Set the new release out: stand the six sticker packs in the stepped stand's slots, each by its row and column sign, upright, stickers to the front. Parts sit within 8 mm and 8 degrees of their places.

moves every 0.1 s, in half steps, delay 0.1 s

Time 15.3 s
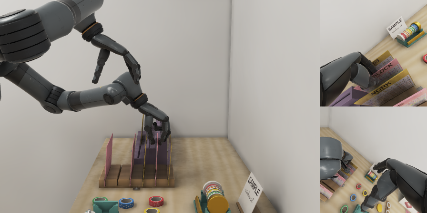C511 R467533533500600499600500509096t517487622i529606623m506607625r482607621e432500443 L497590574500600500400500499006t516466624i524444625m506442625r487460566e397562621

L500498500t500495500m500505500
L500492500t501497499i500503499m500502499
L500482500t501491497i500506498m500503498r500500499
L500472500t502486494i499508496m500506496r500500497
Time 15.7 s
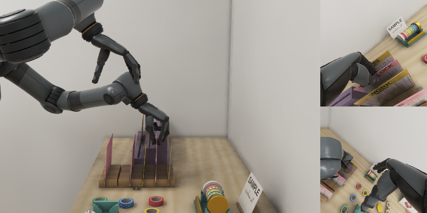C511 R467533533500600499600500509096t517487622i529606623m506607625r482607621e432500443 L497590574500600500400500499000t516463624i524447625m506447625r487460566e397562621

L500466500t502484494i499509496m500507496e511486507
L499464498t502484494i499510496m500508496r500500497
L500472500r500500497
L500482500m500507497
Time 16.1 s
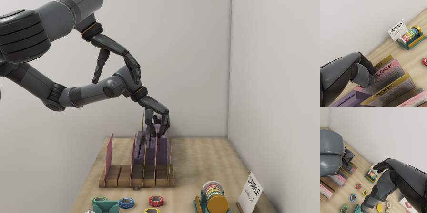C511 R467533533500600499600500509096t517487622i529606623m506607625r482607621e432501443 L497583573500600500400500499000t516461623i524448625m506448624r487460563e399560622

Lr500500497
hold
Lr500500497
hold
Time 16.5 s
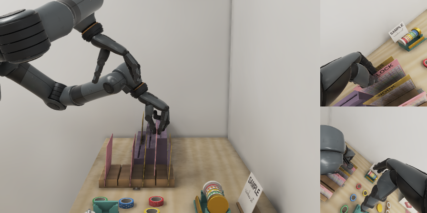C511 R467533533500600499600500509096t517487622i529606623m506607625r482607621e432501443 L497581573500600500400500499000t516461623i524448625m506448625r487460560e400559622

L498496501
L499478503r500499499
L500454506
L497426516
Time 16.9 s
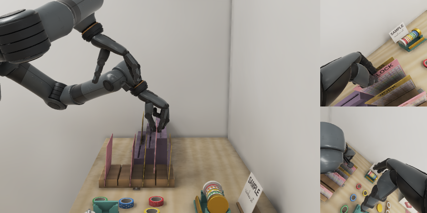C511 R467533533500600499600500509096t517487622i529606623m506607625r482607621e432501443 L497578574500600500400500499000t516461623i524448625m506448625r487459558e400558622

L494404530r500499499
L488402547
L481412563502500499500
L472432579503500497500
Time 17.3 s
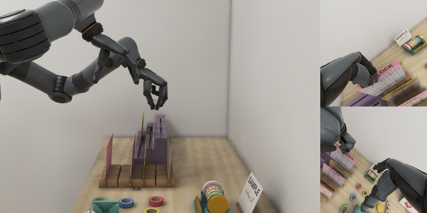C511 R467533533500600499600500509096t517487622i529606623m506607625r482607621e432501443 L495558582500600500400500499000t516461623i524448625m506448625r487458557e403553625

L466454592505500496500
L460486598505500496500e438496556
L458514599505502496500
L461538594503500497500
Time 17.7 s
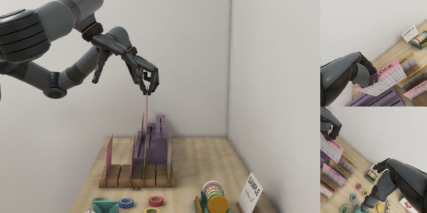C511 R467533533500600499600500509096t517487622i529606623m506607625r482607621e432500443 L487551602504600503400504499000t516461623i524448625m506448625r487458557e394550636

L467556587503500497500
L473572581
L480580572502500499500
L487580552
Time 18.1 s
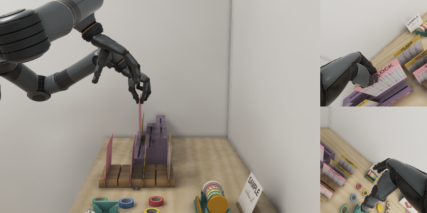C511 R467533533500600499600500509096t517487622i529606623m506607625r482607621e432500443 L480564621506600505400506500000t516461623i524448625m506448625r487458557e376554643

L494574534
L497554516
L501532502
L501516497
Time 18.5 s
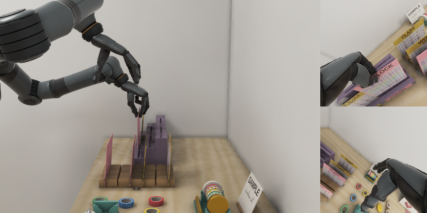C511 R467533533500600499600500509096t517487622i529606623m506607625r482607621e432500443 L478578627506600505400506500000t516461623i524448625m506448625r487458557e367558642

hold
hold
hold
L501510497
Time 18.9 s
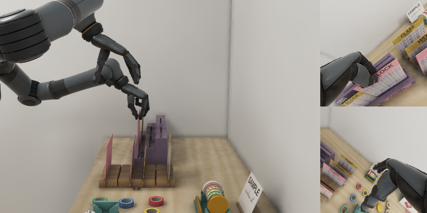C511 R467533533500600499600500509096t517487622i529606623m506607625r482607621e432500443 L479580627506600505400506500000t516461623i524448625m506448625r487458557e367558642

L503520497
L501522497
L501518497
L500516496
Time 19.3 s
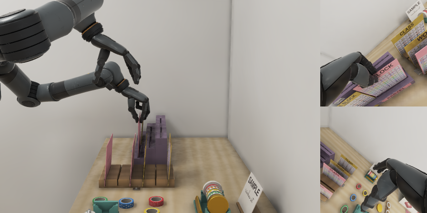C511 R467533533500600499600500509096t517487622i529606623m506607625r482607621e432500443 L479583626506600505400506500000t516461623i524448625m506448625r487458557e366559641

L500512494
L500516500496500500500
L502520510491500499500
L502522516489498500500
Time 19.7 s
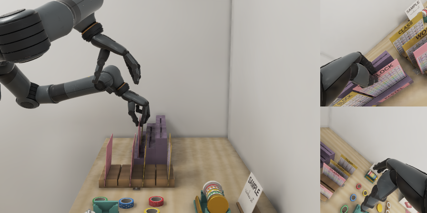C511 R467533533500600499600500509096t517487622i529606623m506607625r482607621e432500443 L479587626506600503400506500000t516461623i524448625m506448625r487458557e366561640

L501520515490500502500
L499514509
L499508503498500501500
R500500500
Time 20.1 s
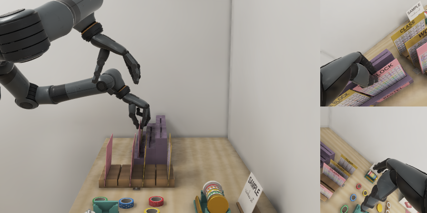C511 R466532533500600499600500509096t517487622i529606623m506607625r482607621e432500443 L479590628506600497400506500000t516461623i524448625m506448625r487458557e365561640

hold
Lt502488496i499507498m500505498r500499500
Lt501496499i500502499m500502499
L498510501t500501500i500499500m500499500r500501500
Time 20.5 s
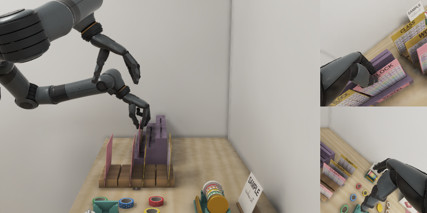C511 R466533533500600499600500509096t517487622i529606623m506607625r482607621e432500443 L480590628506600497400506499000t516461623i524448625m506448625r486458557e365561640

Lt500501500i500499500m500499500r500501500
L499506503t500502500i500498500m500498500
Lt500502500i500498500m500497500
L499494498t500506500i501492500m500493500r500500502
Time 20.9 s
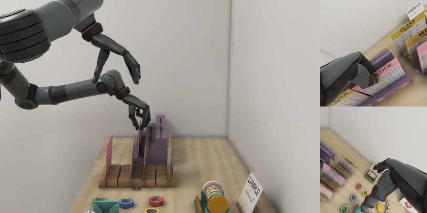C511 R467533533500600499600500509096t517487622i529606623m506607625r482607621e432500443 L479591629506600497400506499001t516464624i524446625m506446625r487458557e364562640

L499478492t500510500i501488500m500489500r500501505
L501460480t500507500r500500506
L503448450i501494500r500501506
L505446421501500502500r500501505
